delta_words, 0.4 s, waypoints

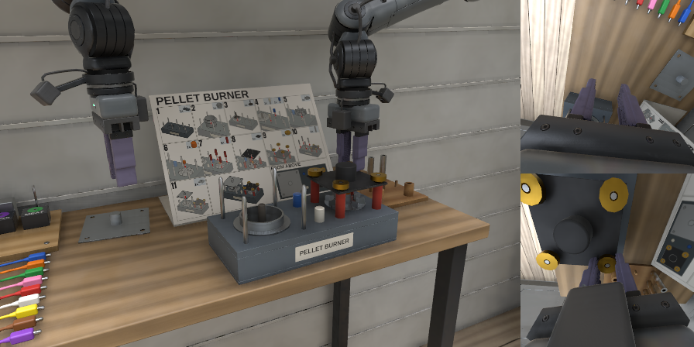R 182 244 801, 1 100 0, -64 1 77, 27. L -217 186 587, 0 100 0, -51 0 86, 36. Base. Camera 373, -1 31 95, 100 3 0

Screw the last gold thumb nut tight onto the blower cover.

R left 3 near 2 cw 52 tipleft 1 close 8 L near 1 B500500500
